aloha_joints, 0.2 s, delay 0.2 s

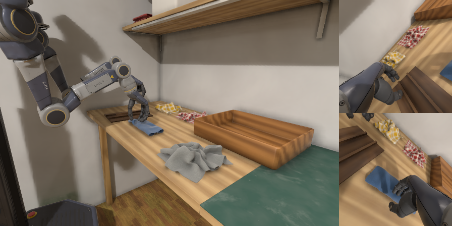R joints -50 24 39 98 -15 -92 -2, 464 -76 813, -22 -3 -97, 96 14 -22, 26, tips 15 27 124, 21 67 125, 4 69 125, -13 70 122, -27 72 109. L joints 6 27 -10 96 7 -85 -2, 553 171 868, 0 -1 -100, -99 13 -1, 30, tips 15 -24 124, 24 -69 126, 7 -69 125, -10 -40 66, -22 -39 59. Torso joints 553. Base. Camera 226 -893 1070, 44 86 -27, 89 -46 1
[0.105, 0.472, -0.167, 1.674, 0.119, -1.485, -0.030, 0.31, 0.015, -0.024, 0.124, 0.024, -0.069, 0.126, 0.007, -0.069, 0.125, -0.010, -0.040, 0.066, -0.022, -0.039, 0.059, -0.864, 0.414, 0.683, 1.709, -0.265, -1.599, -0.043, 0.27, 0.015, 0.027, 0.124, 0.021, 0.067, 0.125, 0.004, 0.069, 0.125, -0.013, 0.070, 0.122, -0.027, 0.072, 0.109, 0.553, 0.000, 0.000, 0.000]

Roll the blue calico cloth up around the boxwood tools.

[0.105, 0.472, -0.167, 1.674, 0.119, -1.485, -0.030, 0.31, 0.015, -0.024, 0.124, 0.024, -0.069, 0.126, 0.006, -0.069, 0.125, -0.010, -0.040, 0.066, -0.021, -0.039, 0.059, -0.858, 0.419, 0.684, 1.691, -0.266, -1.618, -0.047, 0.32, 0.015, 0.024, 0.124, 0.021, 0.070, 0.125, 0.004, 0.070, 0.125, -0.013, 0.069, 0.122, -0.028, 0.072, 0.109, 0.553, 0.000, 0.000, 0.000]
